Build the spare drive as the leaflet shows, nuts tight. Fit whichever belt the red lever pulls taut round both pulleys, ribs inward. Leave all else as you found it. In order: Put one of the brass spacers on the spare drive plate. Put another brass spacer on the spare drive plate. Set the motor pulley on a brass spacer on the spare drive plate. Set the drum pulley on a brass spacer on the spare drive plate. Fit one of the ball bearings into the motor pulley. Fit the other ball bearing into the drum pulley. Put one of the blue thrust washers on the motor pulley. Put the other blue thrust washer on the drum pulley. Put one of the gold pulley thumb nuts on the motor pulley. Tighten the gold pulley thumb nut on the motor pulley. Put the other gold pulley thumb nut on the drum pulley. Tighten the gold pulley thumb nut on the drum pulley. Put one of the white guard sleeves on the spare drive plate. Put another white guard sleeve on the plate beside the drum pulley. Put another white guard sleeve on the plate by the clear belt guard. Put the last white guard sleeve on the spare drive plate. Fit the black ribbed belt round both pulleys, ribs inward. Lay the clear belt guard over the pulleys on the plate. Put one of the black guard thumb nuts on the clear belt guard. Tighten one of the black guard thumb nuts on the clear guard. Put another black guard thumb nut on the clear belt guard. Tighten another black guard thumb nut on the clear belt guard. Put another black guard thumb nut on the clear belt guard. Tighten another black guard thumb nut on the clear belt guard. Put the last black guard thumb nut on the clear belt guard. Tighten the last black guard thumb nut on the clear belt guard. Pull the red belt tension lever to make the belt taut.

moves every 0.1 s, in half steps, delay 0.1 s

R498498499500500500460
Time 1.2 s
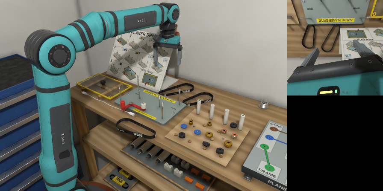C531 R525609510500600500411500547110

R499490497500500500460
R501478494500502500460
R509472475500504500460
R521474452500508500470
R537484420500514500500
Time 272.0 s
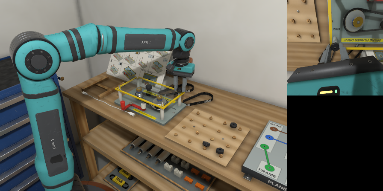C531 R536629475500600500415500553027

R497498501501654498500
R497498501501654498500
R497498501500654500500
R497498501500654500500
R497498501500652500500
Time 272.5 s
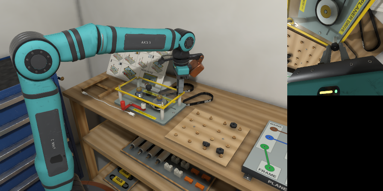C531 R536630475500600500502500600027

R497498501501652498500
R497498501501652498500
R497498501501654498500
R497498501500654500500
R497498501500654500500
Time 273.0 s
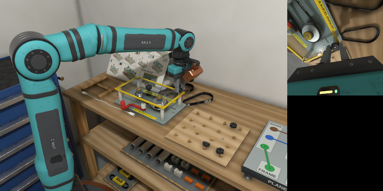C531 R536630475500600500587500550027

R497498501501654498500
R497498501501654498500
R497498501501632498500
R497498501501590498500
hold
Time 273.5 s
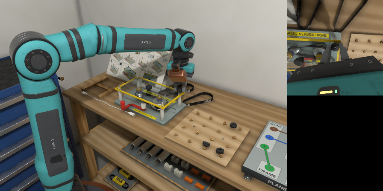C531 R536630475500600500588500452027

hold
hold
hold
hold
R497498501500496500512
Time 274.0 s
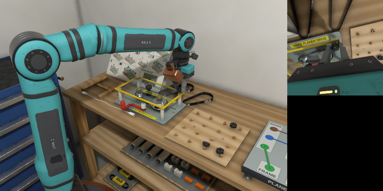C531 R536630475500600500576500435027

R497498501500484500500
R497498501500446500500
R497496498500404500500
R497496498500370500500
R497496498500354500500
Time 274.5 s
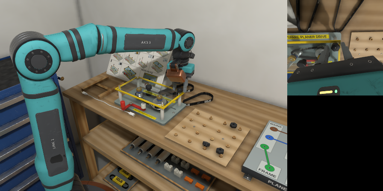C531 R536630475500600500592500461039

R498498499500348500500
R498498499500348500500
R498498499500346500500
R498498499500346500500
R498496499500346500500
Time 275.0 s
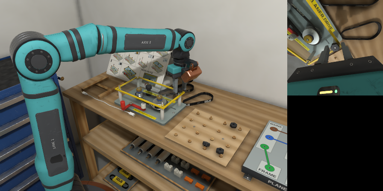C531 R536630475500600500582500557039

R498496499500348500500
R497496498500348500500
R497498498500348500500
R497498498500346500500
R497498501500346500500
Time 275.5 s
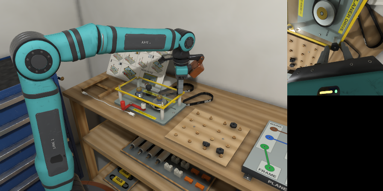C531 R536630475500600499494501600039

R497496501500346500500
R497496501500346500500
R498496499500348500500
R498498499502348501500
R498498499500348500500
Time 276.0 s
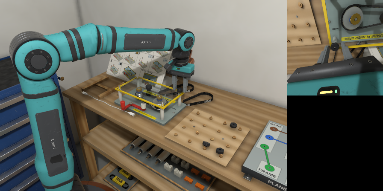C531 R536630475500600499407501536039

R498498499500346500500
R497498498500346500500
R497498498500346500500
R498498499499346502500
R498496499500346500500
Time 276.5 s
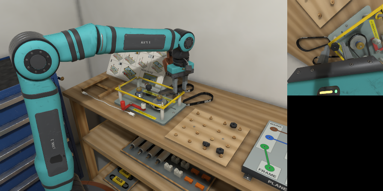C531 R536630475500600500421500439039

R498496499500348500500
R498496499500348500500
R496498500498348499500
R497498501498380499500
R497498501498424499500
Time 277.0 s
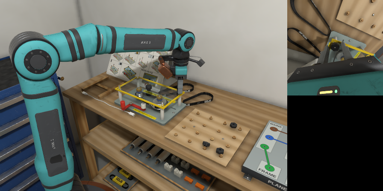C531 R536630475500600500501500400039

hold
R498498499500488500500
hold
hold
hold
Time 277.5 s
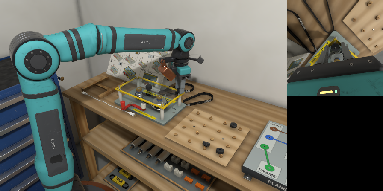C531 R536630475500600500524500403039

R497496498500504500461
R497496498500516500500
R498496499500554500500
R497496501500596500500
R497496501500630500500
R497496501500646500500
